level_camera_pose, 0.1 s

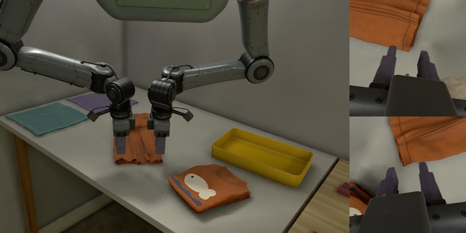R -17 546 979, 0 99 11, -10 -11 99, 35. L -149 543 960, -2 99 11, 22 11 -97, 36. Base. Camera 612, 2 40 92, 100 -6 0
R496637495500599511490489599035 L463636490498599511522511403036 B500500500

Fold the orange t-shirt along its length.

R494637494499599512488488599035 L462637490498599512515512402036
